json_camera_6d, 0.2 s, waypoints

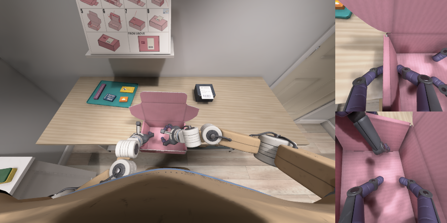R -21 130 644, -49 13 86, 25 -93 28, 35, tips 0 -25 146, 0 26 147. L -128 125 651, 9 -6 99, 100 0 -9, 22, tips 0 20 145, 0 -19 145. Base. Head 0 56. Camera 1472, 0 -56 -83
{"right": {"position": [-0.021, 0.130, 0.644], "rotation": [-0.832, -0.356, -0.426, 0.252, -0.926, 0.280], "gripper": 0.035, "thumb": [0.000, -0.025, 0.146], "index": [0.000, 0.026, 0.147]}, "left": {"position": [-0.128, 0.125, 0.651], "rotation": [-0.011, -0.998, -0.064, 0.996, -0.005, -0.089], "gripper": 0.022, "thumb": [0.000, 0.020, 0.145], "index": [0.000, -0.019, 0.145]}, "base": [0.000, 0.000, 0.000], "head": [0.002, 0.978]}

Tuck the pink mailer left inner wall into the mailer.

{"right": {"position": [-0.019, 0.134, 0.650], "rotation": [-0.841, -0.345, -0.417, 0.248, -0.930, 0.271], "gripper": 0.046, "thumb": [0.000, -0.037, 0.148], "index": [0.000, 0.026, 0.147]}, "left": {"position": [-0.131, 0.123, 0.650], "rotation": [-0.070, -0.996, -0.059, 0.984, -0.059, -0.169], "gripper": 0.007, "thumb": [0.000, 0.010, 0.142], "index": [0.000, -0.004, 0.140]}, "base": [0.000, 0.000, 0.000], "head": [0.003, 0.978]}
